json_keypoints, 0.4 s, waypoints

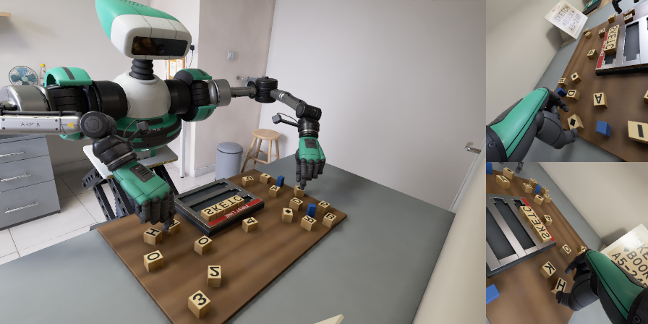R 471 -186 59, 0 0 -100, 91 41 1, 24, tips 15 20 124, 15 74 126, 6 44 74, -10 40 66, -21 39 60. L 555 252 55, 6 -6 -100, -70 71 -8, 23, tips 15 -20 124, 15 -74 125, 6 -43 74, -10 -40 66, -22 -40 59. Base. Camera 910 -423 429, -60 68 -41, 71 69 10
{"right": {"points": [470.1, -186.3, 179.0, 450.7, -194.8, 58.8, 490.5, -176.8, 59.1], "thumb": [15.0, 20.0, 124.3], "index": [14.8, 73.8, 125.5], "middle": [6.2, 43.7, 73.8], "ring": [-9.8, 40.2, 66.1], "little": [-21.4, 39.2, 59.8]}, "left": {"points": [548.4, 259.3, 174.6, 539.9, 267.6, 53.2, 570.1, 237.3, 56.6], "thumb": [14.7, -20.5, 124.1], "index": [14.7, -73.7, 125.4], "middle": [6.1, -43.1, 73.9], "ring": [-9.8, -40.4, 66.0], "little": [-21.7, -39.5, 59.0]}, "base": [0.0, 0.0, 0.000]}

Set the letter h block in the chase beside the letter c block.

{"right": {"points": [469.7, -193.0, 172.6, 450.3, -201.6, 52.6, 489.5, -183.4, 52.7], "thumb": [15.2, 19.5, 124.3], "index": [14.7, 73.5, 125.5], "middle": [6.2, 43.8, 74.0], "ring": [-9.8, 40.2, 66.2], "little": [-21.2, 39.0, 59.2]}, "left": {"points": [548.6, 259.5, 174.4, 539.9, 268.0, 53.1, 570.4, 237.5, 56.5], "thumb": [14.8, -20.3, 124.1], "index": [14.5, -73.4, 125.4], "middle": [6.0, -43.6, 73.8], "ring": [-9.8, -40.4, 66.1], "little": [-21.6, -39.5, 59.1]}, "base": [0.2, -0.2, 0.000]}
